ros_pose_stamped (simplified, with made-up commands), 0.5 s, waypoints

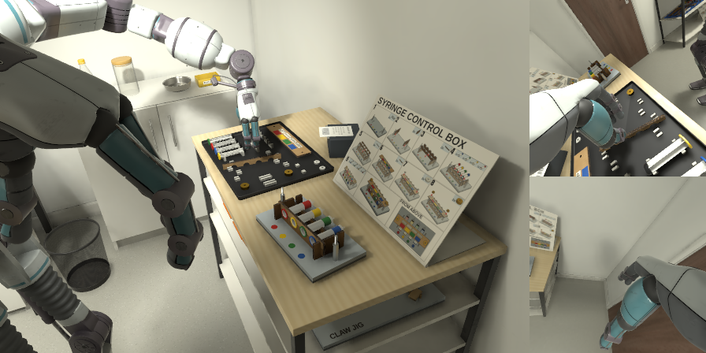R 591 -364 534, 0 0 -100, 100 0 0, 119, tips 21 -14 152, 30 130 154, 6 130 155. L 501 593 95, 1 -1 -100, -40 91 -1, 20, tips 21 -38 153, 34 -78 155, 9 -78 155. Base. Camera 770 -581 729, -16 82 -54, 99 15 -7
right_pose: {position: {x: 0.5907, y: -0.3637, z: 0.5337}, orientation: {x: -0.707, y: -0.708, z: -0.001, w: 0.000}}
right_gripper: {position: 0.1190}
right_thumb: {thumb_x: 0.0213, thumb_y: -0.0136, thumb_z: 0.1519}
right_index: {index_x: 0.0300, index_y: 0.1296, index_z: 0.1536}
right_middle: {middle_x: 0.0057, middle_y: 0.1302, middle_z: 0.1545}
left_pose: {position: {x: 0.5005, y: 0.5935, z: 0.0950}, orientation: {x: -0.206, y: 0.979, z: -0.004, w: 0.002}}
left_gripper: {position: 0.0199}
left_thumb: {thumb_x: 0.0210, thumb_y: -0.0377, thumb_z: 0.1530}
left_index: {index_x: 0.0336, index_y: -0.0778, index_z: 0.1547}
left_middle: {middle_x: 0.0091, middle_y: -0.0783, middle_z: 0.1549}
base: {forward: 0.0000, left: 0.0000, turn_left: 0.000}

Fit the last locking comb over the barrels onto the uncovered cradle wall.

right_pose: {position: {x: 0.5908, y: -0.3639, z: 0.5340}, orientation: {x: -0.707, y: -0.708, z: -0.001, w: 0.000}}
left_pose: {position: {x: 0.5021, y: 0.5953, z: 0.0288}, orientation: {x: -0.199, y: 0.980, z: -0.004, w: 0.003}}
left_thumb: {thumb_x: 0.0212, thumb_y: -0.0377, thumb_z: 0.1530}
left_index: {index_x: 0.0336, index_y: -0.0770, index_z: 0.1547}
left_middle: {middle_x: 0.0091, middle_y: -0.0777, middle_z: 0.1547}
